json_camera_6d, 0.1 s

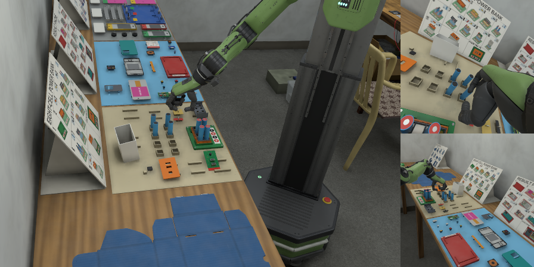R -72 -80 1520, -10 84 54, -99 -5 -11, 12, tips 18 28 107, 17 66 108, 7 43 74, -10 40 66. Base. Camera 922, 10 -80 -59
{"arm": {"position": [-0.072, -0.080, 1.520], "rotation": [0.060, 0.547, -0.835, -0.993, -0.054, -0.106], "gripper": 0.012, "thumb": [0.018, 0.028, 0.107], "index": [0.017, 0.066, 0.108], "middle": [0.007, 0.043, 0.074], "ring": [-0.010, 0.040, 0.066]}, "base": [0.000, 0.000, 0.000]}

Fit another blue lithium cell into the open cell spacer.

{"arm": {"position": [-0.100, -0.084, 1.529], "rotation": [-0.068, 0.515, -0.854, -0.992, -0.128, 0.001], "gripper": 0.012, "thumb": [0.018, 0.028, 0.107], "index": [0.017, 0.066, 0.108], "middle": [0.007, 0.043, 0.074], "ring": [-0.010, 0.040, 0.066]}, "base": [0.000, 0.000, 0.000]}
